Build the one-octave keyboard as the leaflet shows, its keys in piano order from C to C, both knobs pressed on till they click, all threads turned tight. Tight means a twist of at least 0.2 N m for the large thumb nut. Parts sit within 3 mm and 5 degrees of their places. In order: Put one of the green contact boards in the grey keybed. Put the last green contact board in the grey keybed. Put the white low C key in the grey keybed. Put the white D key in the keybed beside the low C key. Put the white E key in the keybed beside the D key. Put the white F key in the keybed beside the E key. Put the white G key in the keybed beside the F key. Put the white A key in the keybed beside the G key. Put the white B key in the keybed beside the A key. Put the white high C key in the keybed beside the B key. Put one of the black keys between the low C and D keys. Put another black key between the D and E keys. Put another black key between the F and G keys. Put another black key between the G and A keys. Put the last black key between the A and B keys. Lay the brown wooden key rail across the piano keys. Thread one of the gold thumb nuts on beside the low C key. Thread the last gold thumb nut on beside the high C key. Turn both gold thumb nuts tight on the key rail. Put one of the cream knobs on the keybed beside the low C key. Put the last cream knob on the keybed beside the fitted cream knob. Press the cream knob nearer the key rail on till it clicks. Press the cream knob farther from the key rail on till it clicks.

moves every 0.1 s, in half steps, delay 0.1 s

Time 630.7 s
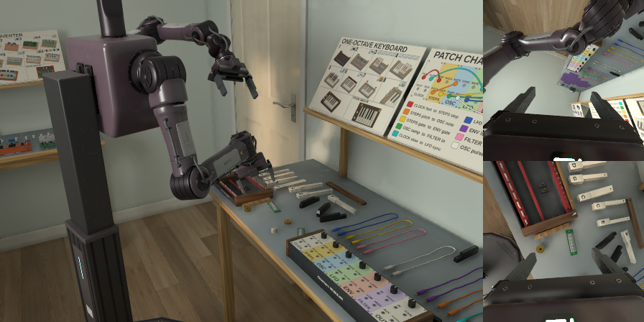C522 R507677626525591532594470514110e457627528 L497583594535557426572534560110e411544692

L540500518446442541500e487600515
Re500502506 L540506530444440544500e478598513
L539514541441440547500e471598509
L537522553440440548500e465600504
L533530563438438550500e462592499
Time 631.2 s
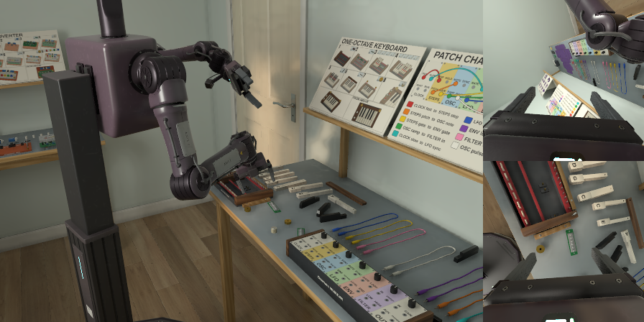C522 R507677626525591532594469514110e457628528 L508586603556538426516582554110e406566695

L528544572437438551500e456588493
L523556578436440550500e451586489
L515568584437438549500e448582484
L507578587437436549500e445578479
L500584589435434547500e443570474
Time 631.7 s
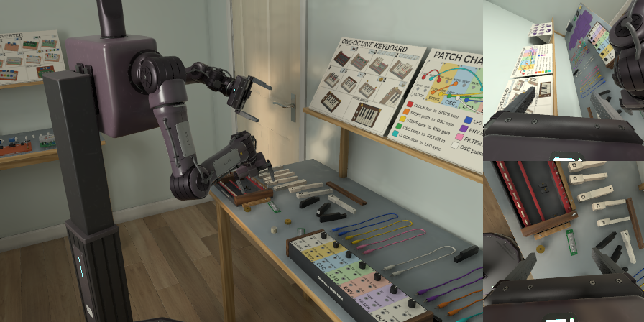C522 R507677626525591532594470514110e457628528 L514603627581532450454586480110e390595691

L494590593437428543500e442566469
L486592596438422539500e445562463
L473596598440420536500e445558460
L458602598442416534500
L437612601444412534500
